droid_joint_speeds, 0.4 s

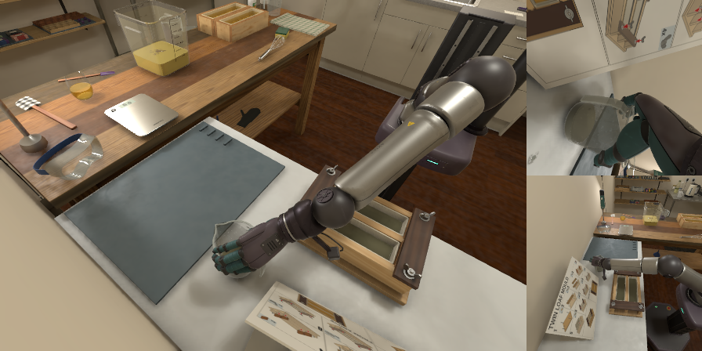R joints -6 58 -26 64 -39 20 15, 761 -214 84, 0 -72 -69, 100 2 -2, 88, tips 18 -5 125, 21 99 126, 3 98 126, -13 97 121, -28 91 108. Torso joints 661. Base. Camera 946 -46 625, -55 -35 -76, -59 81 5

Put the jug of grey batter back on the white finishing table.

[0.00, 0.00, 0.00, 0.00, 0.00, 0.00, 0.00, 0.00, -0.005, -0.045, -0.018, 0.001, 0.046, -0.019, 0.002, 0.052, -0.015, 0.002, 0.051, -0.013, -0.001, 0.053, -0.027, 0.000, 0.000, 0.000, 0.000]
